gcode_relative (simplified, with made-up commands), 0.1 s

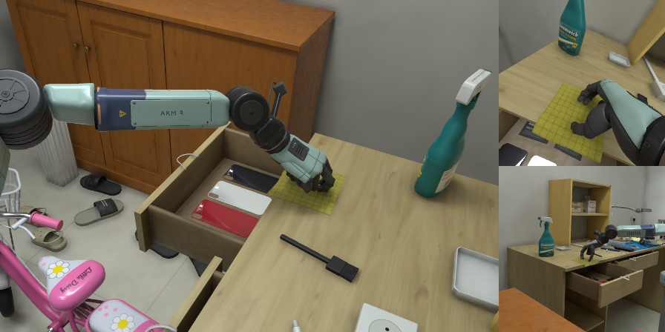R 682 -350 146, 33 -4 -94, 0 -100 5, 45, tips 15 16 124, 24 77 125, 6 77 125, -10 40 66, -22 39 59. Camera -26 -498 720, 73 30 -61, 42 -91 6

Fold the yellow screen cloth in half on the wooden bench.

G91 G1 X-0.2 Y3.1 Z3.0 A-0.3 B0.2 C-0.3 S47.1
